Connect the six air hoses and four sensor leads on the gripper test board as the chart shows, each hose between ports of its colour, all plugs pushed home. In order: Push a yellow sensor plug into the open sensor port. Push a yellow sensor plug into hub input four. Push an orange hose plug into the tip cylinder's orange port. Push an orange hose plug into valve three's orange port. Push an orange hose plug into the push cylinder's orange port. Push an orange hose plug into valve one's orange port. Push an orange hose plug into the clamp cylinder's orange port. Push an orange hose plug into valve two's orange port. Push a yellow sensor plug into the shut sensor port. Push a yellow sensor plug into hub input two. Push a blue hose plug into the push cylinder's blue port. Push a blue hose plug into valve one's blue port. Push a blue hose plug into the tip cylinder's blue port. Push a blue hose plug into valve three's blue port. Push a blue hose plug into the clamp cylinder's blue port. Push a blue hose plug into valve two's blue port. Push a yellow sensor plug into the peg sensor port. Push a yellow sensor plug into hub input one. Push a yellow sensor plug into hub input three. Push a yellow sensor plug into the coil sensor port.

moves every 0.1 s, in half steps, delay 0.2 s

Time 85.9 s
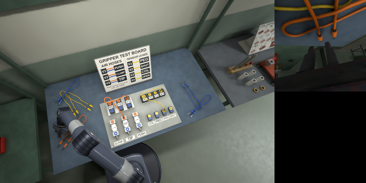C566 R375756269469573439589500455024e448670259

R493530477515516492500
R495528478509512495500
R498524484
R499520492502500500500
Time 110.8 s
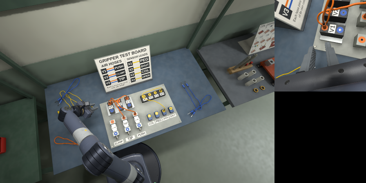C566 R438729320541580544574499433024e469647243

R493506497474454516500
R495506497474456514500
R495506495475458510500
R497506494475458508500
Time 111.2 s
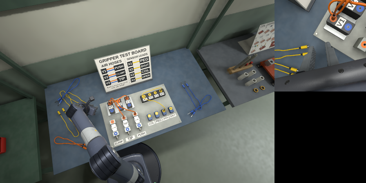C566 R436730320516592537593499463024e478643241

R497506494473458506500
R499506492470456504500
R499506492472454500500
R501504494476462499500
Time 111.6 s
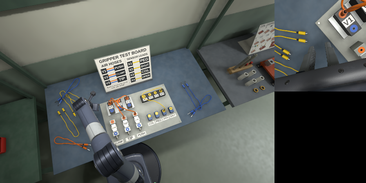C566 R435732319501598520600500494024e480644243

R503504493480470499500
R503504495486478498500
R502504498492486497500
R502500498496492499500
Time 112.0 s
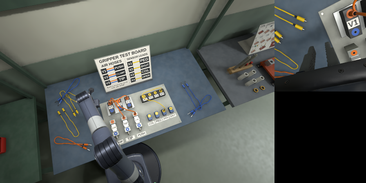C566 R435733317499600503598500521024e479646249

hold
hold
R502500500
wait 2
B500503500
B500513500
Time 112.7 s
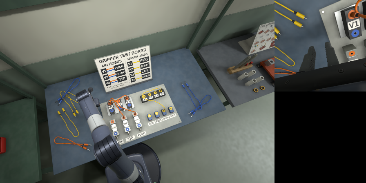C566 R435733317500600500597500526024e478647251

B500528500
B500541500
B500551500
B500556499
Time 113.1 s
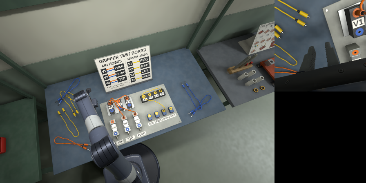C566 R430733315500600500597500526024e473647249

B500558499
B500558500
B500552500
B501542500
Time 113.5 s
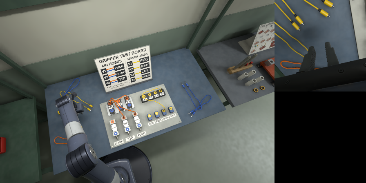C566 R408733307500600500597500526024e451647241

B501530500
B500517500
hold
hold
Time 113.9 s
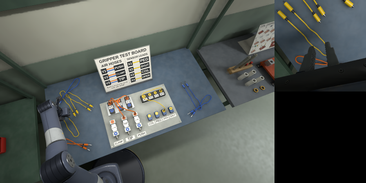C566 R389734301500600500597500526024e433647235

hold
hold
R507502481500494500500
R517506463500486500500
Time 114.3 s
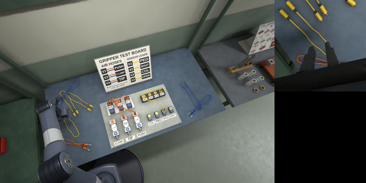C566 R388733301500600500597500526024e431647234

R522506453500474500500
R521508449500462500500
R522510444500452500500
R524512440500446500500
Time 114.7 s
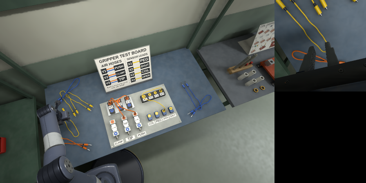C566 R391735294500600500593500536024e434645230

R526512438500444500500
R526512438498444498500
R524510444491452491500
R524510452485460480500
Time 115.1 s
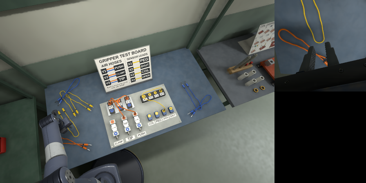C566 R396738281500600500572500569024e439640221

R525510460481466466500
R523510464478470457500
R524510468477472453500
R524508472481474454500
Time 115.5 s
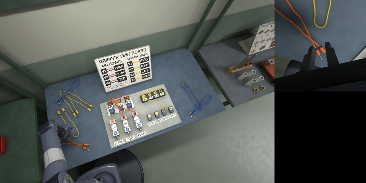C566 R401740271516598493546499589024e437640219

R524508472485474454500
R523512475487472451500
R523518475489472451500
R521526477492476455500
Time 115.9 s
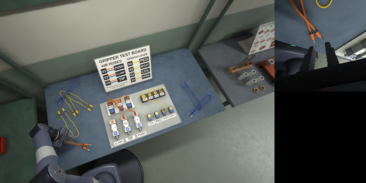C566 R406742264551585486526500596024e426645225

R516544482496486470500
R509558489498492486500
R505550495
R504534497
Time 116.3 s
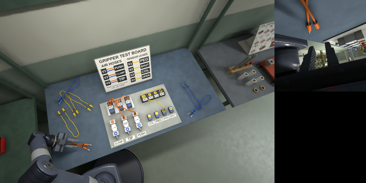C566 R410749260577564493509500600024e413653228

R502518500
hold
hold
hold
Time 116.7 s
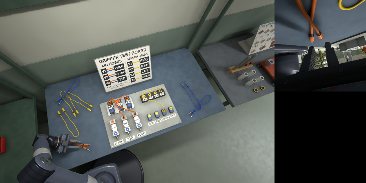C566 R410757259578562494508500600024e408657231

R498506500500502502487
R494516499501502504500
R490524499501500506500
R488530500503500506500
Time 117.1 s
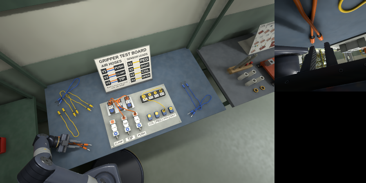C566 R409758259577563493509500600016e408657231

R492528499
R496524499500500502500
R500516500
R504510501500500500503
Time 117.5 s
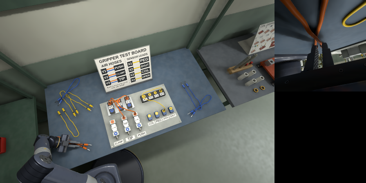C566 R407764259576565494509499600011e405660232

R514506500
R524506501500500502504
R532506499
R532506499500500500517
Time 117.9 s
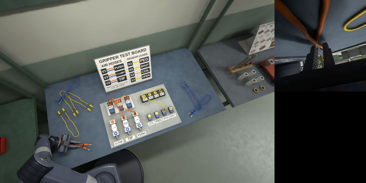C566 R408766259576565494509499600017e404661233

R522506499
R512506498
hold
R508506497500500502487
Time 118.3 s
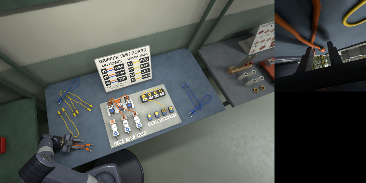C566 R412766260576565494509499600033e407660234

hold
hold
hold
R506506501
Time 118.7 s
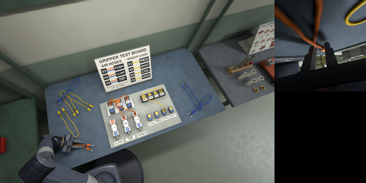C566 R412766259575565493509500600021e407659234

R516506502
R526506500
R532506498
R532506498500500500479
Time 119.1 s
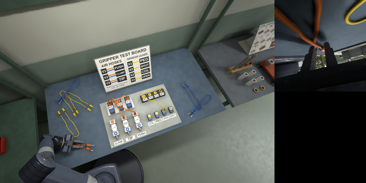C566 R414766259575566493509500600021e407659234

R524506499
hold
hold
hold
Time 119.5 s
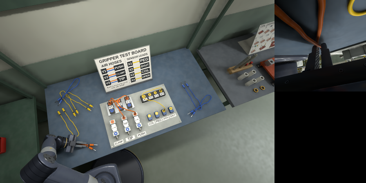C566 R418766259575565493509500600005e410658234

hold
hold
hold
R502500500500500500500
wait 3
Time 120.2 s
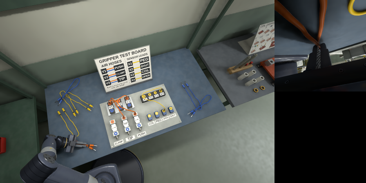C566 R418765259576565493509500600005e410658234

R502500500
hold
hold
hold
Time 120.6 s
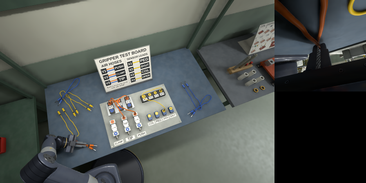C566 R418765259576565493509500600005e410658234

hold
hold
hold
hold
R502500500500500500520
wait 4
